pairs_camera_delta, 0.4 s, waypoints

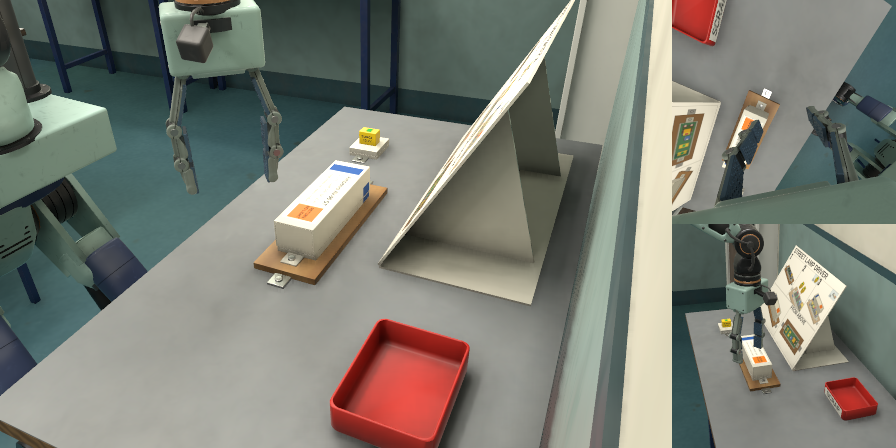R -121 -63 671, 2 84 54, -96 17 -22, 78. Camera 1258, -3 -84 -54

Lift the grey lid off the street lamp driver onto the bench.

position x=+67 y=-10 z=+80 rotation rx=+1.0 ry=+24.3 rz=+15.1
